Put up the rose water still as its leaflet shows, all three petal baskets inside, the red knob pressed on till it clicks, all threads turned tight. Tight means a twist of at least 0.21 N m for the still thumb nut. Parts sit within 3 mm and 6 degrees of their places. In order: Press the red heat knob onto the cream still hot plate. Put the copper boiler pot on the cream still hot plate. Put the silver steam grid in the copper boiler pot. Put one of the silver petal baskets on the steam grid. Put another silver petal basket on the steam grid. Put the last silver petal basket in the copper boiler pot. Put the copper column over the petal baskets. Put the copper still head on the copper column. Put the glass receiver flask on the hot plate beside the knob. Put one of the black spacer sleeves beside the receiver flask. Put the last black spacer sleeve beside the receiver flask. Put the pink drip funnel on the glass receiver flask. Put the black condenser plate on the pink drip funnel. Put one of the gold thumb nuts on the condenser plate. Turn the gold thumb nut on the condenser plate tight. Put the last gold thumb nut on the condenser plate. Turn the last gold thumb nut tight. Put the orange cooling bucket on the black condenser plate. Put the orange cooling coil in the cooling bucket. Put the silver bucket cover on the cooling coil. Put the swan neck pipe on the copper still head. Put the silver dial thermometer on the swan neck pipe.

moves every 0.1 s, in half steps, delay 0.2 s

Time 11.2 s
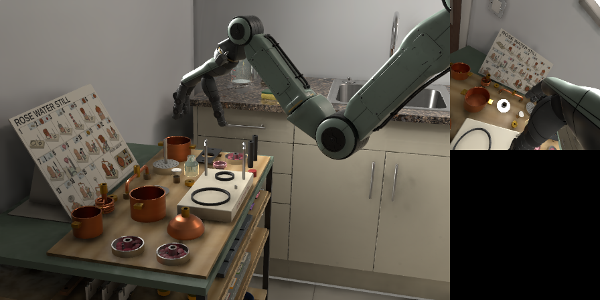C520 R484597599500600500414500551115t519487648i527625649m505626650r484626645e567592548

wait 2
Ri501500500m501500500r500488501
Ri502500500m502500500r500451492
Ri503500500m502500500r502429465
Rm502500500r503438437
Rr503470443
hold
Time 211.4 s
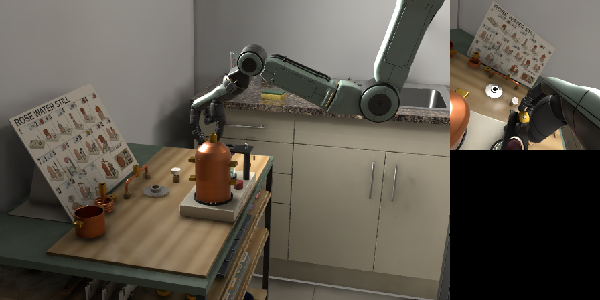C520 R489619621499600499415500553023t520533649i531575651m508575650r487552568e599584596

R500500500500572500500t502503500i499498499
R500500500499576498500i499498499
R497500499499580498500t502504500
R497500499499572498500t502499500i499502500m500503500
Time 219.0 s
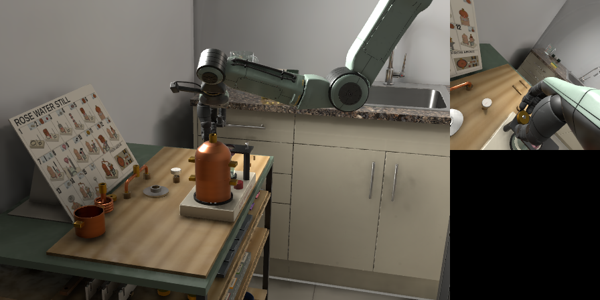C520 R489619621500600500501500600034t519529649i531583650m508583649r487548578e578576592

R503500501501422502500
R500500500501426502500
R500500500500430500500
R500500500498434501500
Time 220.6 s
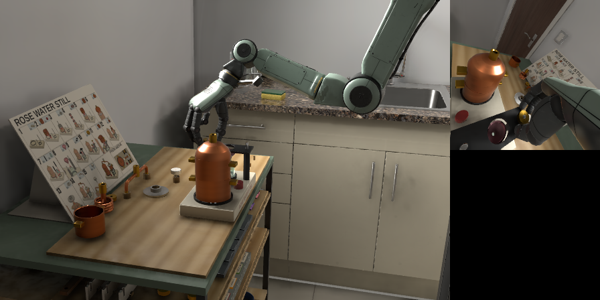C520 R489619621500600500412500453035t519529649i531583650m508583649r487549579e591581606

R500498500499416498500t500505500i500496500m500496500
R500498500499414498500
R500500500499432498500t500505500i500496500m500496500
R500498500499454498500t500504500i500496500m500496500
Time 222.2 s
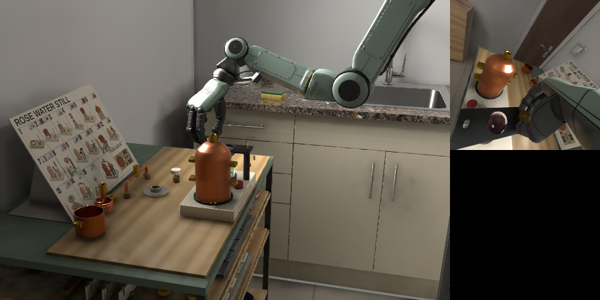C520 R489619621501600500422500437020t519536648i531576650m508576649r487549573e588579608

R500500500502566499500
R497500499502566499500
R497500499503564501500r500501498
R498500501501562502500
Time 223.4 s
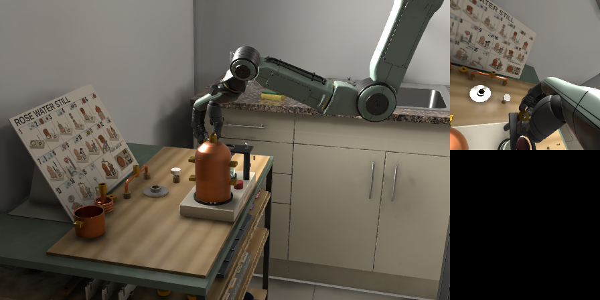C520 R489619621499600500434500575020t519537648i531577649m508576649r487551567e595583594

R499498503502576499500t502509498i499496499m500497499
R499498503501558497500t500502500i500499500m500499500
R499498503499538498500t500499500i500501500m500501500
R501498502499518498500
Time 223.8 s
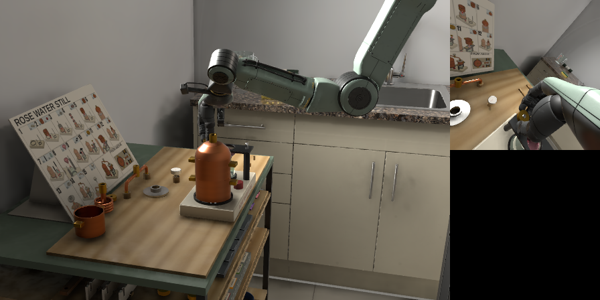C520 R489619621499600500492500600020t519536648i531577649m508575649r487551567e581578592

Ri500502500m500501500
Rt501500500i500502500m500502500
Rt501498499i500504500m500504500
Rt501497499m500504500
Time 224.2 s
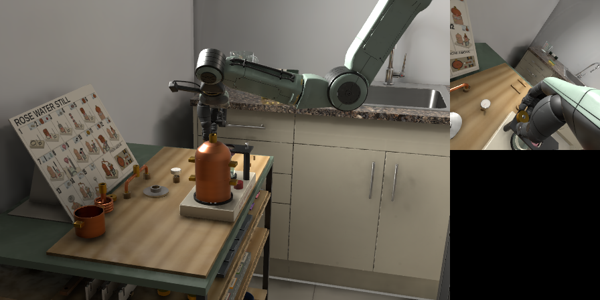C520 R489619621499600500509500600024t518533649i531578649m508576649r487551567e576576592

Rt501497499i500502500
R500500500500496500500t500498500m500502500r500499502
R500500500500482500500i500501501r500498506
R500502500500464500500t500499501m500502501r500499508
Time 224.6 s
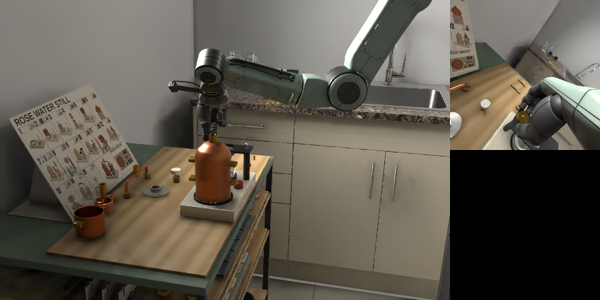C520 R489619621500600500509500600031t519531648i531581649m508581649r487551567e576575592

R502500499500442500500i500501500r500500508
R502500499500426500500r500499506
R503500501500424500500r500499505
R501500502498426501500
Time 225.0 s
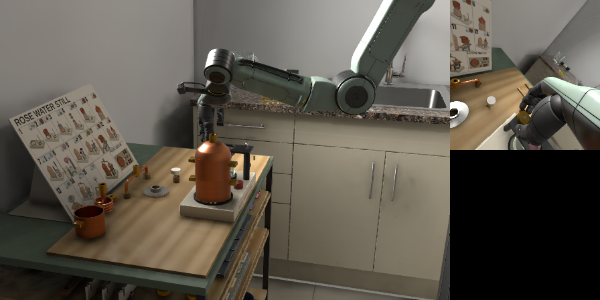C520 R489619621500600500482500598034t519529648i531582650m508582650r487550575e583579592

R500500500498428501500
R500500500501432502500
R500500500499434503500
R500500500498436501500
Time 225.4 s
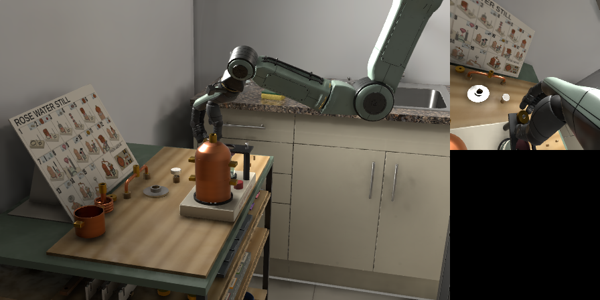C520 R489619621501600500432501573034t519529649i531583650m508583650r487549580e595583595

R501500502498436501500
R501500502498438501500
R500500500498438501500
R500500500498436501500
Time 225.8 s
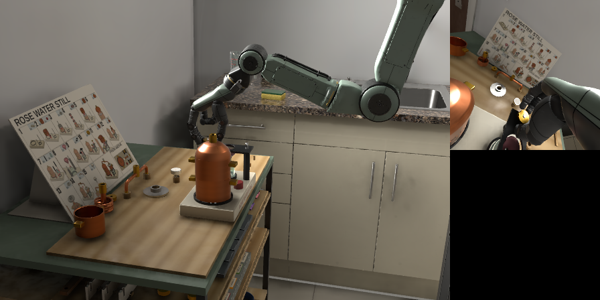C520 R489619621501600500405501532034t519529649i531583650m508583650r487549580e600584598

R498500501500436500500
R500500500500434500500
R501498502498430501500
R501500502498428501500
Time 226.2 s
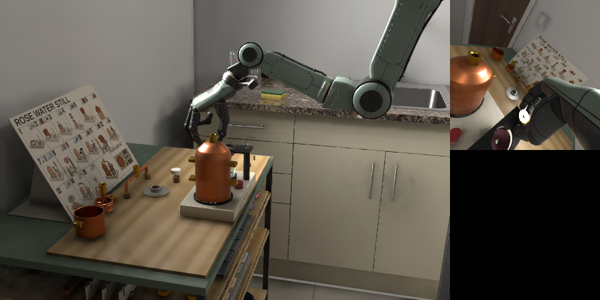C520 R489619621500600500401500484034t519529649i531583650m508583650r487549580e596583602

R498500501499424498500
R498500501499420498500i500501500m500499500
R500500500499416498500t500504500i500497500m500496500
R500500500499414498500t500505500i500496500m500495500
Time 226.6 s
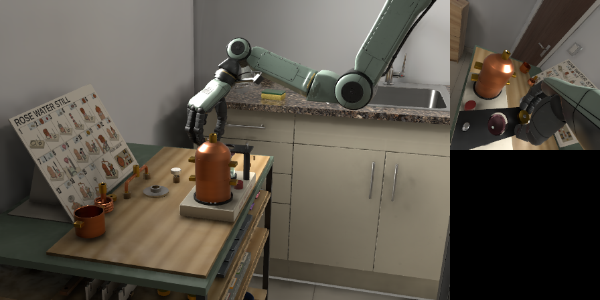C520 R489619621499600500420500440034t519529649i531583650m508583650r487549580e585578610

R500498500499424498500m500495500
R500498500499446498500t500499500i500496500m500496500
R500498500499470498500t500498500i500496500
Rt500504499i500499500m500498499
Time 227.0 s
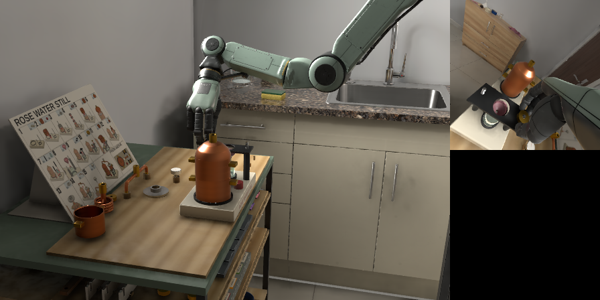C520 R489619621499600500471500404027t519533649i531580650m508579650r487549580e569568617

R502500499502506499500t501511498i499498499m499496498r500500497
R502500499502522499500t501516496i499495498m499494497r500500496
R502500499500544500500t501512497i499496499
R500500500500570500500t502512497i500496499r500500497
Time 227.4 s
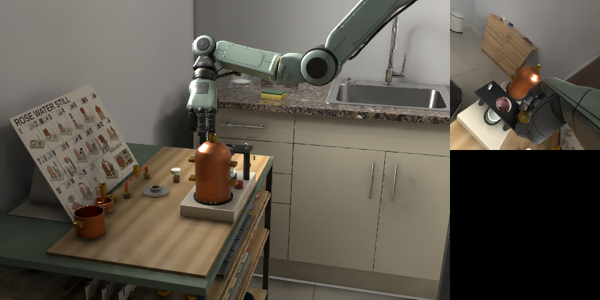C520 R489619621500600500490500401024t519533648i531577650m508576650r487549580e566566618

R502498499500584500500t502513497i499495499m500494498r500500497
R501500497501584502500i499494498r500500497
R499500498501582502500m500493498r500500497
R500500500501578502500r500501497
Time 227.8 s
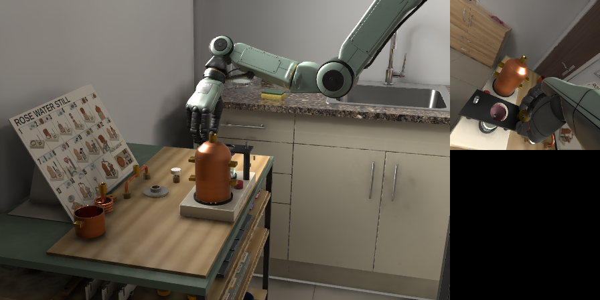C520 R489619621501600500444500417020t519536648i531577649m508575649r487549574e578574614

R500500500501574502500
R499500498500572500500r500501497
R499500498500568500500
R499500498501564502500
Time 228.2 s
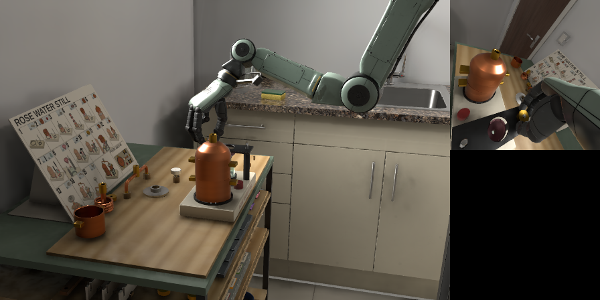C520 R489619621500600500410500456020t519536648i530577649m508575649r487549571e592582605

R499500498503564501500t502514496r500501498
R499500498502564499500
R500500500502562499500
R498500501502562499500
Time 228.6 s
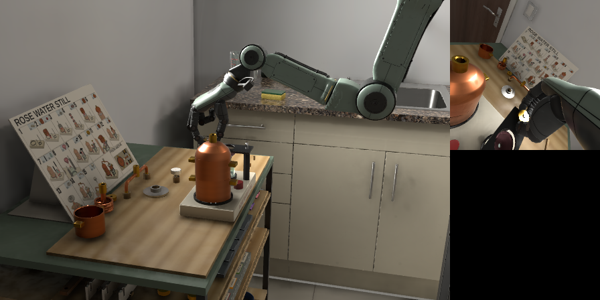C520 R489619621500600499401500513020t519536648i530577649m508574649r487550569e600584599

R498498501502564499500
R498498501500566500500
R498500501500568500500
R498500501502570499500
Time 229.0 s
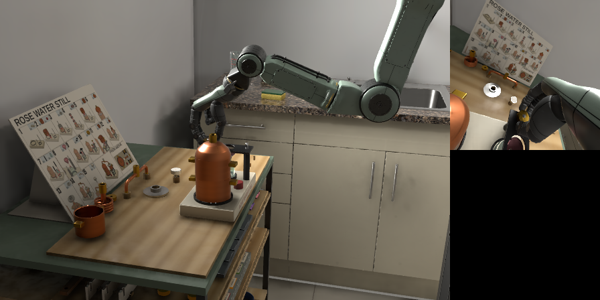C520 R489619621500600500418500557020t519536648i530577649m508574649r487551567e599584596

R498498501502572499500
R498498501500576500500
R498500501499578498500t501512497i500495499m500495498r500501500
R498498501501566497500t501505499i500498500m500498499
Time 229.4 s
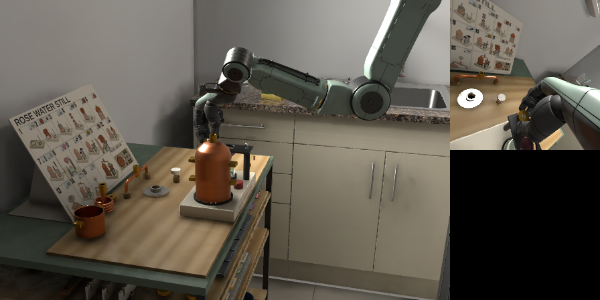C520 R489619621499600500459500591020t519536648i530577649m508574649r487551567e590582593

R499498503501546497500t500499500i500501500m500501500r500499500
R499498503499524498500r500499500
Rt501500500i500502500m500501500
Rt501500500i500502500m500501500
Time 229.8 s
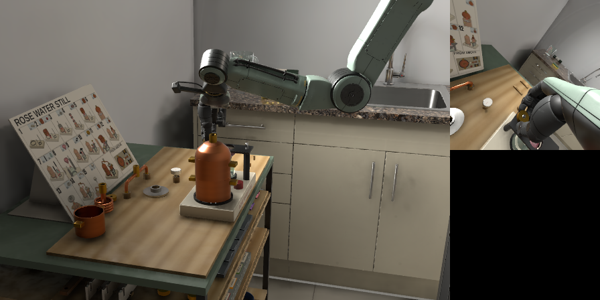C520 R489619621499600500506500600022t518534648i531577649m508575649r487552567e577576592

Rt501499500i500503500m500502500
Rt501497499i500504500m500504500
Ri500502500
Ri499500500
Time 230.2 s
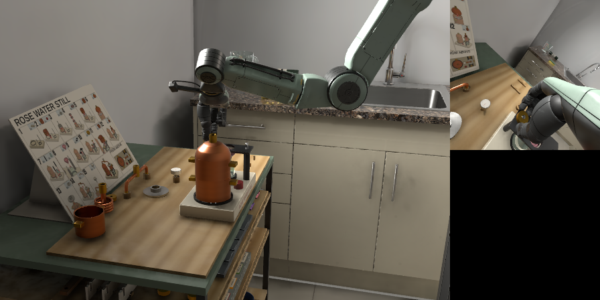C520 R489619621500600500509500600025t518533649i530579649m508576649r487551567e576575592

Rt501499500i500500501m500503500r500499504
R502500499500488500500i500501500m500503500r500499506
R502500499500474500500t500499501i501502500r500500508
R502502499500452500500r500499507
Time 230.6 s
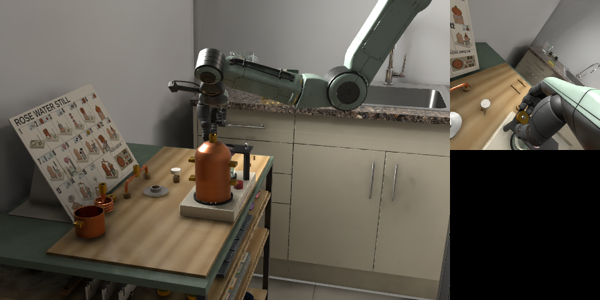C520 R489619621500600500509500600031t519530648i530581649m508580649r487550568e576575592

R500500500500430500500m500501500r500499506
R501500502500422500500
R501500502499424503500
R500500500499426503500r500500501
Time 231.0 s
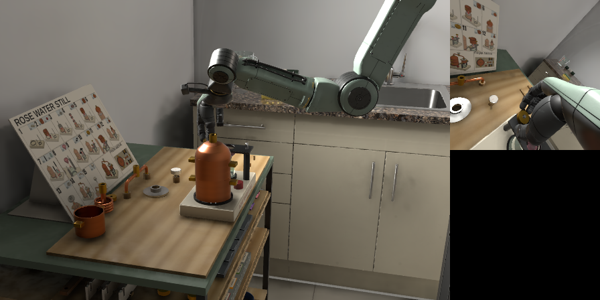C520 R489619621501600500474500596034t519529649i531583649m508583650r487549577e585580593

R499500498501430502500
R500500500500434500500
R500500500498436501500
R500500500499436503500
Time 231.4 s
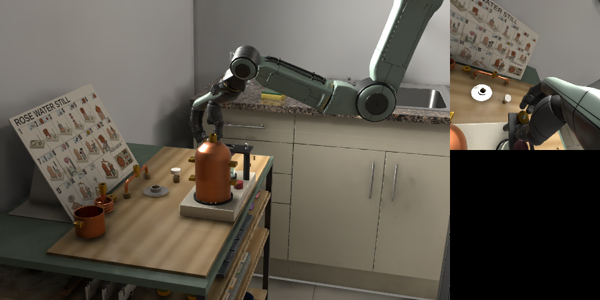C520 R489619621500600500426500568035t519529649i531583649m508583650r487549579e597584595

R501500502499436503500
R501500502498438501500
R500500500498438501500
R500500500500436500500
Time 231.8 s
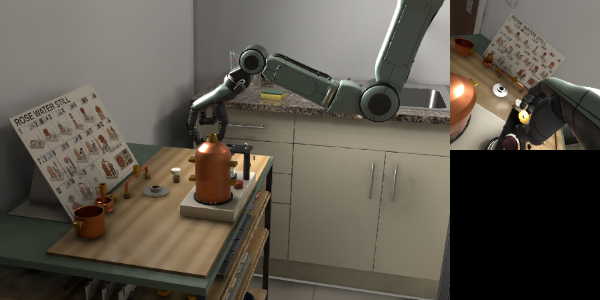C520 R489619621500600501403500524035t519529649i531583649m508583650r487549579e600584598

R500500500500434500500
R500500500499432498500
R500500500499430498500
R498500501497426499500
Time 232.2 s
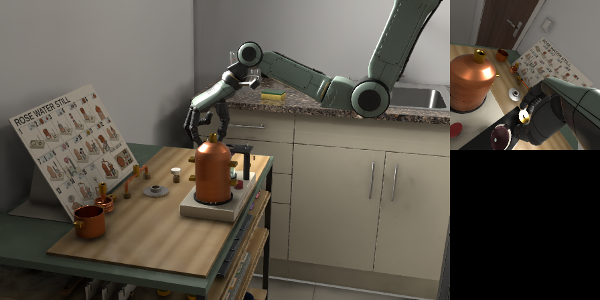C520 R489619621499600501403500476035t519529649i531583649m508583650r487549579e595583603

R499500503497422499500
R501498502499418498500t500503500i500499500m500498500
R500498500499414498500t500505500i500497500m500496500
R500500500499416498500t500505500m500496500
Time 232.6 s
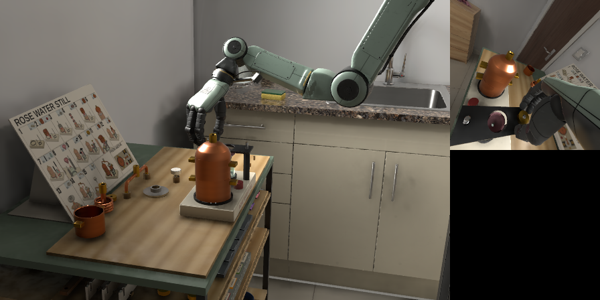C520 R489619621499600500431500428035t519529649i531583649m508583650r487549579e583577611

R500498500499436498500t500505500i500497500m500496500
R499498498499460498500t500504500i500497500m500496500
Rt500499500i500497500m500496500
R502498499502500499500i500497501
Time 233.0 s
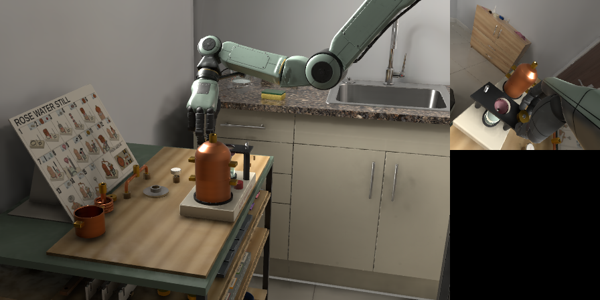C520 R489619621499600500478500402027t519533649i531580649m508580650r487549579e568567618

R502500499502516499500t500504499i500501500m500499500
R502500499500534500500t501509498i499499499m500498499r500500498
R500500500500560500500r500500496
R502502499500580500500t502509498m500497498
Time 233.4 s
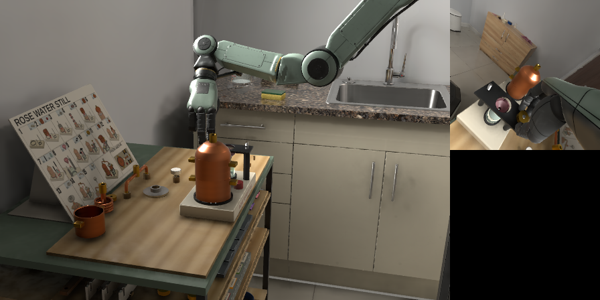C520 R489619621500600500485500401024t519533649i531577650m508576650r487549579e567567618

R502500499500586500500t502510498i500498500m500496498r500500496
R501500497500584500500t502512497i500496499m500495498r500500497
R501500497501578502500t502512497i500495499m500493498r500500497
R499500498501576502500t502514497r500501497
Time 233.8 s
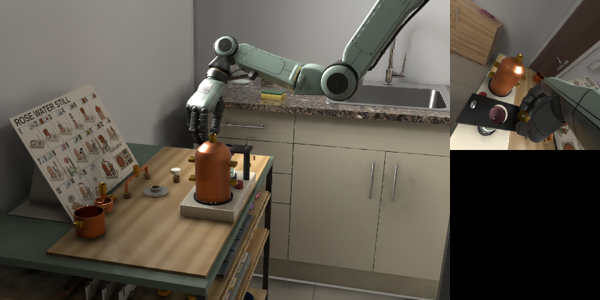C520 R489619622501600500436500423022t519536648i530578649m508577649r487549575e581576612

R499500498501574502500t502514496r500501497
R499500498501570502500r500501497
R499500498501566502500i499496499m499493497r500501497
R499500498500564500500
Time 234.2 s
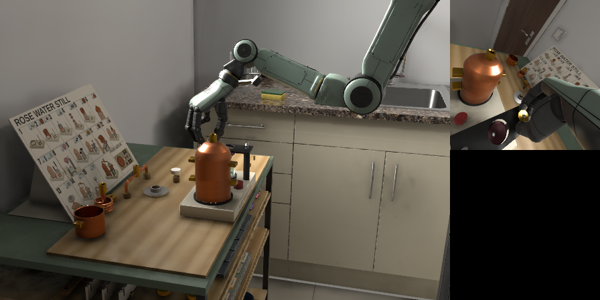C520 R489619622500600500404500471021t519536649i531576649m508576650r487550571e594582604

R497500499502564499500
R497500499502564499500r500501499
R497500499503564501500
R498500501503564501500
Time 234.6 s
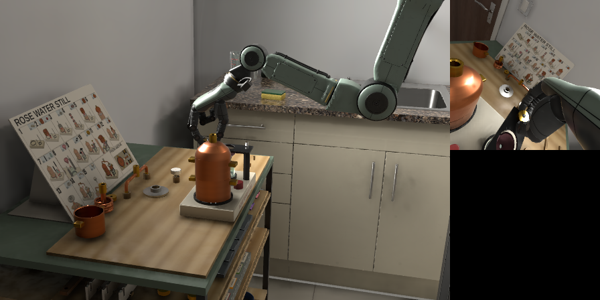C520 R489619621500600499402501519021t519536648i530577649m508576649r487551568e600584599

R498500501500564500500
R498500501500566500500
R498498501502570499500
R498500501502572499500
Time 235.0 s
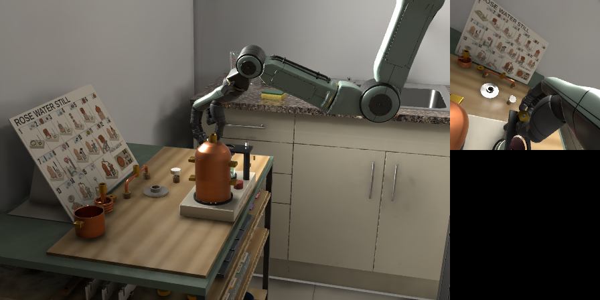C520 R489619621500600499422500563021t519536648i530577649m508576649r487551568e598584596

R496500501501576497500
R496498501501580497500
R499498503502572499500t501508498i500497499m500497499
R499498503502554499500t500501500i500499500m500499500
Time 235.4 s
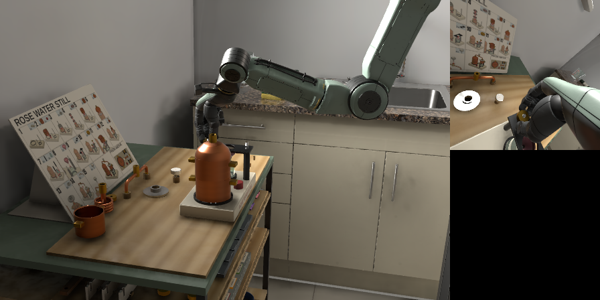C520 R489619621499600499466500594021t519536648i530576649m508576649r487551568e588581593

R499498503501534497500t500499500i500501500m500501500
Ri500502500
R501498502500504500500t501500500i500502500m500501500
Rt501500500i500502500m500502500
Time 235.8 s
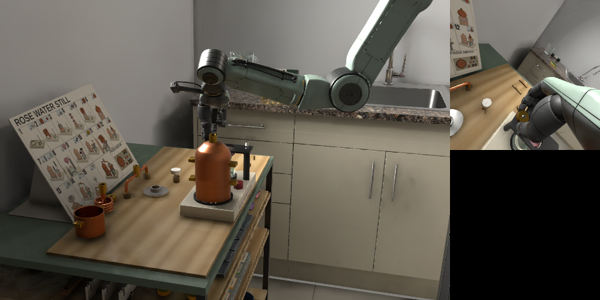C520 R489619621500600500507500600023t518534649i531576649m508576650r487551568e576576592

Rt501497499i500504500m500504500
Ri500503500
Ri500501500
R500500500500494500500t500498500i500501500m500502500r500499504
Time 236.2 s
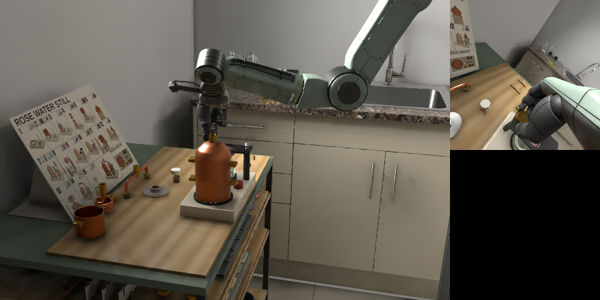C520 R489619621500600500509500600028t519532649i531579649m508579649r487551568e576576592

R500500500500480500500t500499501i500501501r500499506
R500502500499460498500i500502501m500502501r500499506
R500500500500438500500r500499506
R502500499500424500500i500501500r500499506
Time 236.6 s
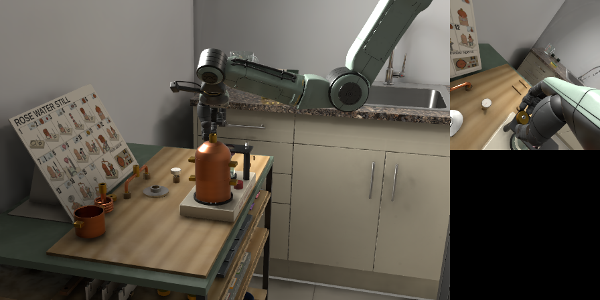C520 R489619621500600500502500600033t519529648i531581649m508582649r487550571e578576592

R503500501500424500500r500498505
R500500500499426503500r500499503
R500500500499428503500
R500500500499432503500
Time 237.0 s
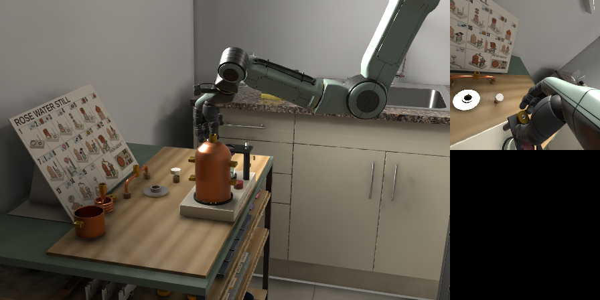C520 R489619621501600500452500588035t519529649i531583650m508583650r487549578e590582594

R500500500498434501500
R501500502498436501500
R501498502499438503500
R500500500499438503500
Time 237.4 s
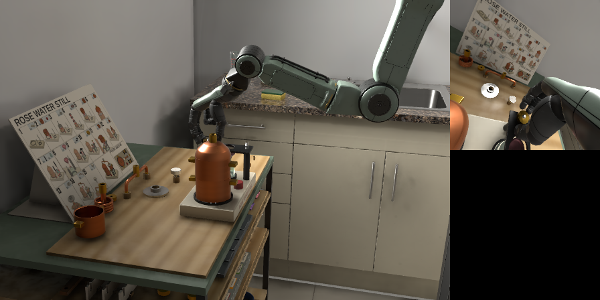C520 R489619621501600500414501552035t519529649i531583650m508583650r487548579e599584596

R500500500500436500500
R500500500500436500500
R498500501498436501500
R500500500497434499500
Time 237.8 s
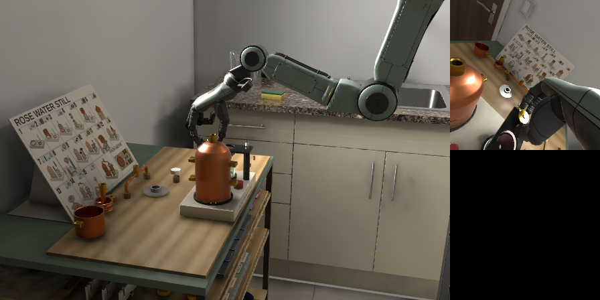C520 R489619621500600500401500512035t519529649i531583650m508583650r487548579e599584600

R500500500499430498500
R501500502500428500500
R499500503500424500500
R498500501499420498500t500502500i500499500m501498500
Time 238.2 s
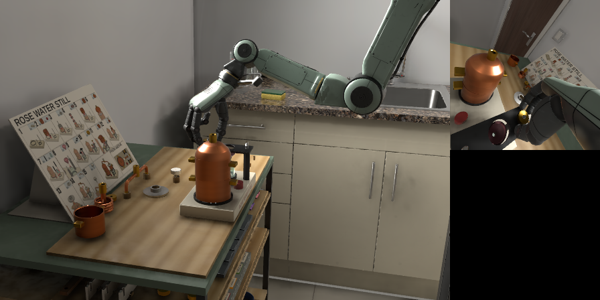C520 R489619621500600500410500456035t519529649i531583650m508583650r487548579e591581606

R500498500499414498500t500505500i500496500m501495500
R500498500499412498500t500505500i500495500m500494500
R500500500499428498500t500505500i500495500m500494500
R500498500499450498500t500504500i500495500
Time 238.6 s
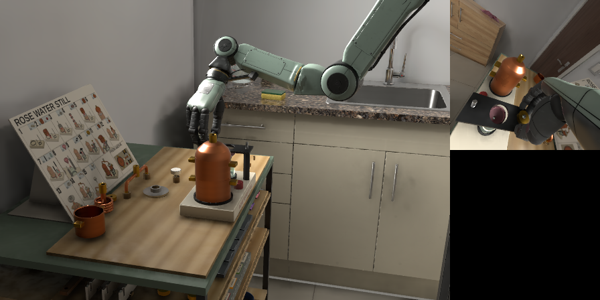C520 R489619621499600500452500412031t519531649i531582650m508581650r487548579e577573614

R502498499499474498500t501505499i500498500m500497499
Rt501510497i499497499m500495497r500500497
R502500499502512499500t501512497i499497499m500494497r500500496
R502500499502526499500t500510498m500495498
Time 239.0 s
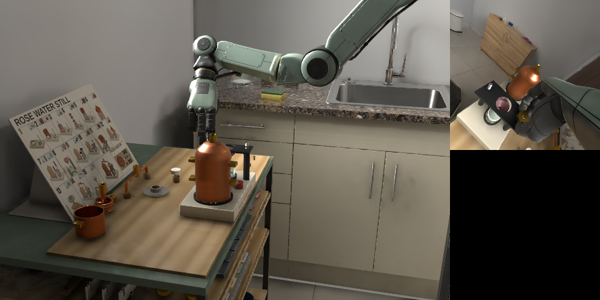C520 R489619621500600499490499400023t519534649i531577650m508577651r487548579e566566618

R502498499500550500500t501510497i500497499r500500497
R500500500500574500500m499494498r500500497
R500500500500584500500t502511497r500500497
R502498499500584500500t502513497i499496499m499492497r500500497
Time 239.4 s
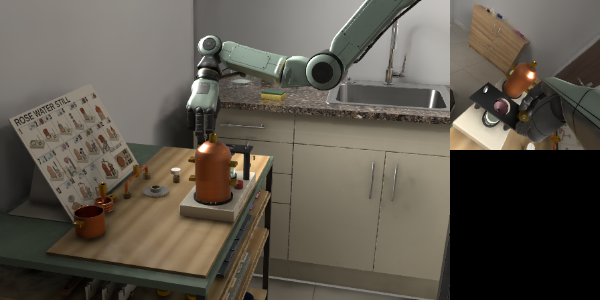C520 R489619621500600500470500405021t519536649i530576650m508577650r487548575e571570616

R499498498501582502500r500501497
R499500498501578502500t502514497i499494499m500491497r500501497
R500498500501574502500t502515496r500501497
R500498500503570501500
